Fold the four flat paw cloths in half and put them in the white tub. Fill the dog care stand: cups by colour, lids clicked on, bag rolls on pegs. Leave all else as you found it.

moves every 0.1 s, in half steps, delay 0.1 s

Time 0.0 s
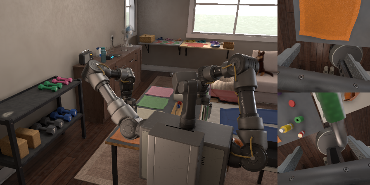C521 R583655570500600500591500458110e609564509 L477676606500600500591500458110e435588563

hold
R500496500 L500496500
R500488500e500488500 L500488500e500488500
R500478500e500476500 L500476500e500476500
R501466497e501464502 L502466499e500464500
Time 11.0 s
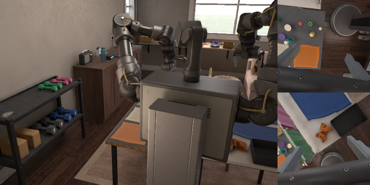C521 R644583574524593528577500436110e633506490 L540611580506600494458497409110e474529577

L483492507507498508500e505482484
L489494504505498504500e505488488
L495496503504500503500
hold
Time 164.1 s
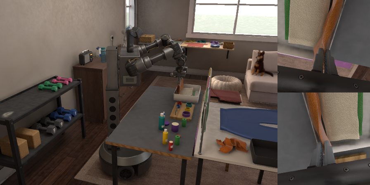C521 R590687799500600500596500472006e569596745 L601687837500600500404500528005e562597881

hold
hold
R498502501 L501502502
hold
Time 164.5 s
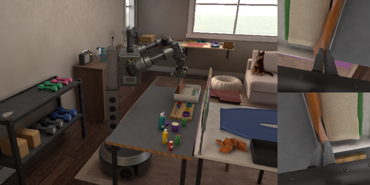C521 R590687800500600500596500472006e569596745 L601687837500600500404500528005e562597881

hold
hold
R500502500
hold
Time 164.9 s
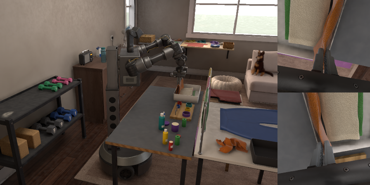C521 R590687800500600500596500472006e569596745 L601687837500600500404500528005e562598881

hold
R502508499 L502506499
R505512497 L504512498
R510516497 L510518497
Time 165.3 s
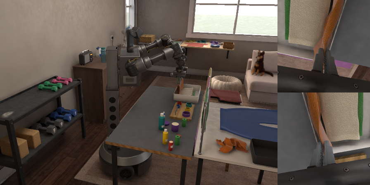C521 R590688800500600500596500472006e569596745 L601688837500600500404500528005e562598881

R515518494 L514518497
R519518492 L519516494
R520514491 L521512493
R521510493 L521512493
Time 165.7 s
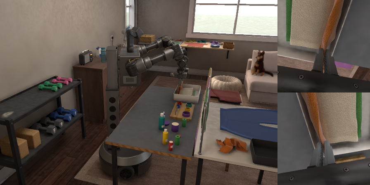C521 R593691799500600500596500472006e570599745 L604691836500600500404500528005e564600879

R523510492 L521510493e504498475
R523510492 L521510493
R521510493 L523510492
R521512493 L521512493
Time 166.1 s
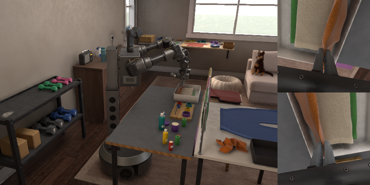C521 R598692797500600500596500472006e571600745 L609692834500600500404500528005e565602874

R521514493 L521512493
R521514493 L521512493
R521512493 L521514493
R517510493 L518512495
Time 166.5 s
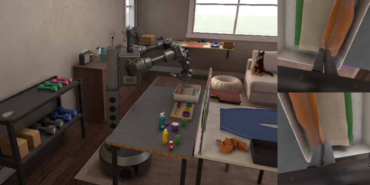C521 R603695796500600500596500472006e572603746 L613695833500600500404500528005e567604870

R511508496 L512508498
R505506497 L506504499
hold
hold
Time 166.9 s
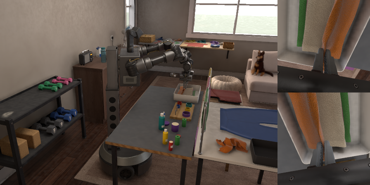C521 R605696795500600500596500472006e572604747 L616696832500600500404500528005e567606867

hold
L500502500
hold
R502502499 L502504499
R508504498 L508506498
R513508495 L513508495
R517512493 L518510495
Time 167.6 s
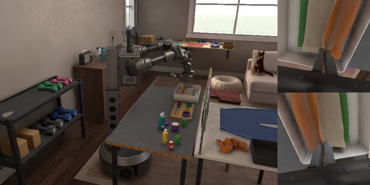C521 R606696795500600500596500472006e572604747 L616696832500600500404500528005e568607866

R519512494 L521510493
R521510493 L521510493
R523512492 L521512493
R521514493 L521514493
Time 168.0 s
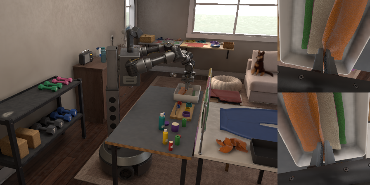C521 R610698793500600500596500472006e572607748 L621698830500600500404500528005e569609861

R521514493 L521516493
R520514491 L521514493
R519514492 L519516494e503524469
R518516495 L519516494
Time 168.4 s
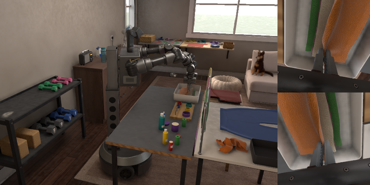C521 R614701792500600500596500472006e573609749 L625701829500600500404500528005e569613855

R518516495 L518516495
R516516496 L516516496
R515516494 L516516496
R515516494 L513516495
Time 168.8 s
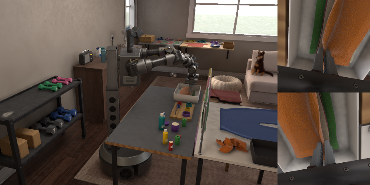C521 R618704791500600500596500472006e573613751 L629704828500600500404500528005e570619850

R512516493 L513514495
R510512497 L510512497
R506508499 L506508499
hold
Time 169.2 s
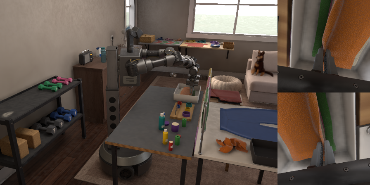C521 R620706790500600500596500472006e574615752 L631706827500600500404500528005e570623845

L502502499
hold
hold
hold
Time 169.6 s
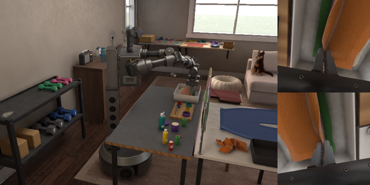C521 R620706790500600500596500472006e574616752 L631706827500600500404500528005e570624844

L500502500500500500510
hold
R502502499500500500508 L500502500500500500507
R504502498 L502500499
R504502498500500500516 L504500500500500500507
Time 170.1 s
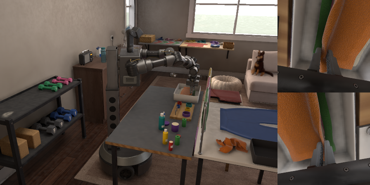C521 R620706790500600500596500472006e574616752 L631706827500600500404500528015e570624844

hold
R502500499500500500509 L502502499500500500514
R503500501 L502500499
R504500500500500500506 L504500498500500500505
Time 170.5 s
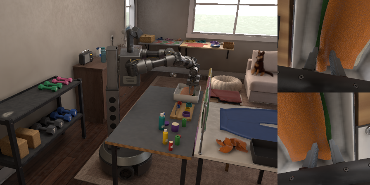C521 R621706790500600500596500472031e574616753 L632706827500600500404500528031e570625842

R502498499 L504498498
R502492499 L502494499500500500503
R502484499 L502484499
R500476500500500500503 L500476500
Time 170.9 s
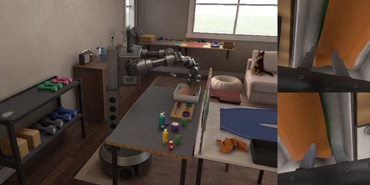C521 R622705789500600500596500472037e573616753 L633705826500600500404500528039e569625841

R498470501 L498470501
R496466500 L495466503
R490464503 L490462503
R487458505500500500508 L489458504500500500508
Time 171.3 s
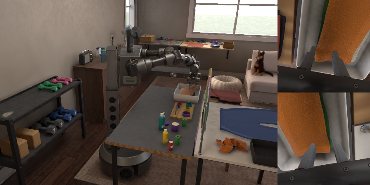C521 R622699790500600500596500472040e573612753 L632699827500600500404500528039e569621842

R475456509 L475458509
R465452510500500500508 L464456513501500502516
R455452513 L456450515
R455452513498500501504 L453450514500500500505
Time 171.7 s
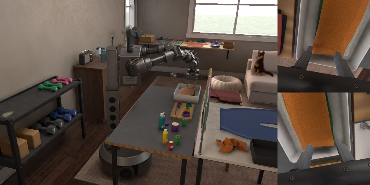C521 R617690791500600500596500472056e571604750 L628690828500600500404500528055e568611850

R461462512 L461460512
R474472510 L471472509
R485486506 L484488504
L496496500
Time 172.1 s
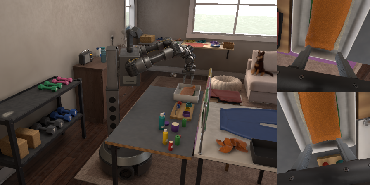C521 R609681794500600500596500472060e569597748 L620681831501600500404501528060e566601861

hold
hold
hold
R500500500 L498500501
R500490500e500484496 L498490501e497482499
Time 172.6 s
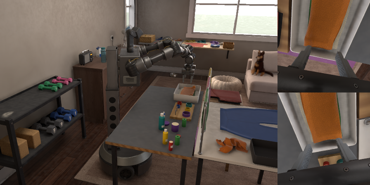C521 R609680794500600500596500472060e569597748 L619680831500600500404500528060e566600861

R499476498e500470496 L499476498e497466499
R499462498e499454498 L499462498e497454499
R497452499e496446500 L497452499e496448497
R498444501e494442501 L498444501e496442497
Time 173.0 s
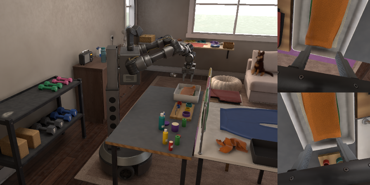C521 R609676794500600500596500472060e569592747 L619676831500600500404500528060e566596861

R498452501e496446500 L500452500e496446497
R500456500e497448499 L500456500e496448497
R500458500e497450499 L500458500e499450498
R500456500e497448499 L500454500e497448499
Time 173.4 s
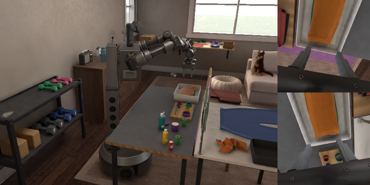C521 R608665794500600500596500472060e569582747 L619665831500600500404500528060e566585861

R500458500e497450499 L500458500e497450499
R500460500e497450499 L498460501e497450499
R500458500e497450499 L498458501e497450499
R500458500e497450499 L500458500e497450499
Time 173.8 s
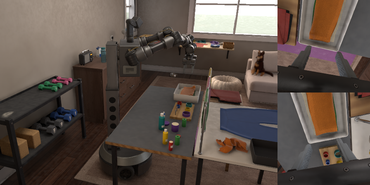C521 R609656794500600500596500472060e569573748 L619656831500600500404500528060e566576861

R500462500e499452498 L500462500e499452498
R500470500e501456497 L500470500e500458500
R499486498e501472497 L500486500e500474500
hold
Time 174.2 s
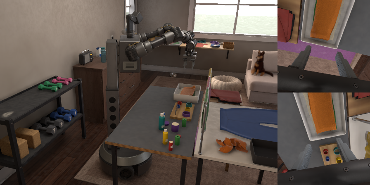C521 R609647794500600500596500472060e569564748 L619647831500600500404500528060e566567861

hold
hold
hold
R498500501 L497500499
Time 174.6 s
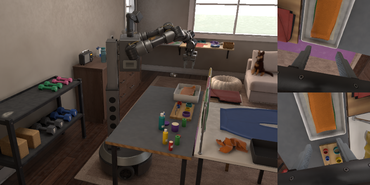C521 R609647794500600500596500472060e569563747 L620647831500600500404500528060e566567862

R496500497 L495502498498500501503
R491502484500498500500 L486512499493496499500
R482502467 L471522497486490499508
R471500452500496500500 L459530495478484498500
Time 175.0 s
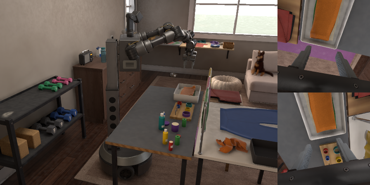C521 R608647792500600500596500472060e569563746 L618648831500600498404501527061e566567864

R466500441500494500500 L449534494474480498506
R463500436500494500500 L443536492471478497500
R462502434500494500500 L445536491471478497505
R464502433500494500500e488480424 L446536493471478497500
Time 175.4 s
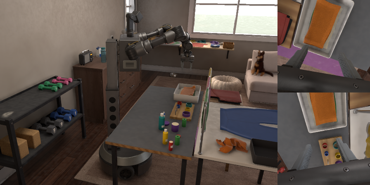C521 R602647781500600500597500476060e570561731 L609654829503598482401506513074e564573885

R464502433e483480427 L446538493471478497506
R465500435500496500500 L446536493471478497500
R463502436500494500500 L446536493470478498505
R463502436500494500500 L446534493470480498500e461548571
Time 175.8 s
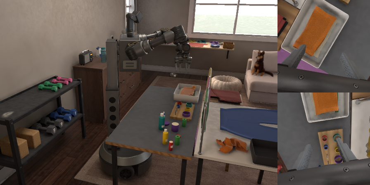C521 R594647768501600500598499479060e568558716 L598661828510593464400509496085e559585904

R462502434499494503500 L447536495471480497506e459550570
R464500433499494503500 L447536495471480497500
R465502435500494500500 L447536495471478497505
R463504436500494500500 L447538495472478499500
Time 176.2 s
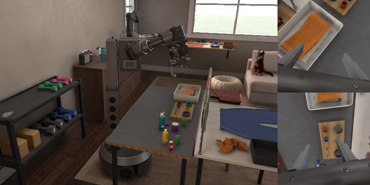C521 R587646755500600500599500484060e564557701 L587668827518583448402508480096e551597918

R463502436 L447534495471480497506
R465500435500496500500 L447534495471480497500
R466502439500494500500e459494442 L450534496473480497500
R473502451 L461526499478484498500
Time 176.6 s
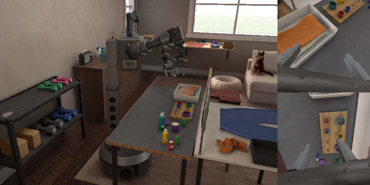C521 R579647741501600501599499487060e558558687 L576675826528571436407504464107e540612929

R481502465498498501500 L473520501484488500500
R490502482498498501500 L487510500
R497502495 L496506500497498499500
hold
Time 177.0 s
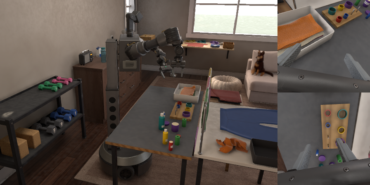C521 R575647734501600500599499490060e553558680 L570679825535563431411500455107e532621934

R500502500
L499502498
B496500500
B485500501
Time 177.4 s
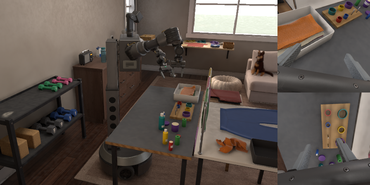C521 R575647734500600500599500490060e553558680 L570679825535563431411500455107e531621934

B471500501
B458500501
B447500501
B440500501
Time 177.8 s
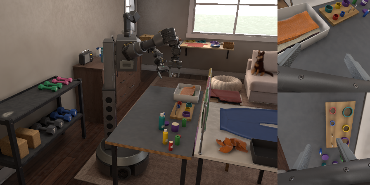C521 R565647733500600500599500490060e542558680 L560679825535563431411500455107e521621933

B438500501
B441500501
B445500501
B455500501
